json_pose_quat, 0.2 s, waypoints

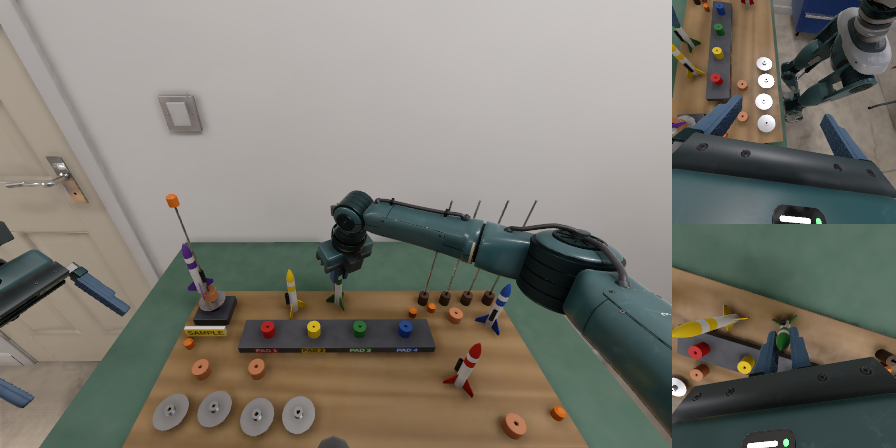R 570 -12 113, 20 12 -97, 49 -87 -1, 16. L 310 321 258, -19 -68 -70, -96 26 1, 110. Base. Head 0 35. Camera 117 -1 576, 82 -1 -57, -1 -100 0
{"right": {"position": [0.570, -0.012, 0.113], "rotation": [0.034, -0.960, -0.254, -0.115], "gripper": 0.016}, "left": {"position": [0.310, 0.321, 0.258], "rotation": [0.308, 0.561, -0.733, 0.231], "gripper": 0.110}, "base": [0.000, 0.000, 0.000], "head": [-0.008, 0.611]}

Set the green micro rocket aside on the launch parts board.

{"right": {"position": [0.561, -0.014, 0.140], "rotation": [0.031, -0.960, -0.253, -0.116], "gripper": 0.014}, "left": {"rotation": [0.304, 0.561, -0.735, 0.230]}, "head": [-0.015, 0.613]}
